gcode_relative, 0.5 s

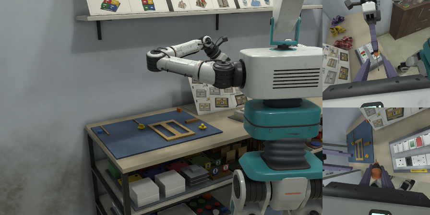R 444 -25 222, -11 66 -74, 13 -73 -67, 29. L 426 79 274, 12 -69 -71, -98 -18 0, 46. Base. Camera -1156 515 634, 95 -2 -31, -3 -100 -4

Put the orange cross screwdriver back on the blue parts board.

T1 G91 G1 X0.0 Y0.0 Z0.0 A0.0 B0.0 C0.0 S19.8
T2 G91 G1 X5.5 Y-31.3 Z-31.5
